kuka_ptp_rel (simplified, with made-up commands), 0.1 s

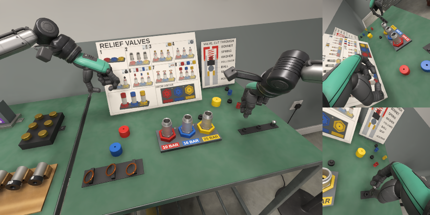R joints 116 36 -113 95 68 -59 69, 610 -107 91, 0 0 -100, 100 -1 0, 7, tips 15 34 125, 24 55 126, 6 58 126, -10 42 59, -22 40 54. L joints 116 75 -101 86 122 -71 -51, 522 361 153, 0 0 -100, -51 86 0, 13, tips 17 -27 107, 17 -67 108, 6 -43 74, -10 -41 66, -22 -40 59. Torso joints 221. Base. Head 18 30. Camera 154 28 433, 74 26 -62, 30 -95 -5

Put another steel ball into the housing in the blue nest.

R: PTP_REL {A1 0.43, A2 -2.37, A3 0.71, A4 0.33, A5 0.33, A6 -1.63, A7 2.17}
R: GRIP(0.0)
R: SET_thumb({thumb_x -0.1, thumb_y 1.0, thumb_z -1.0})
R: SET_little({little_x 0.8, little_y 1.0, little_z -1.0})
L: PTP_REL {A1 -0.12, A2 0.00, A3 -0.06, A4 -0.01, A5 0.02, A6 0.11, A7 -0.08}
SET_torso({t1 0.8})
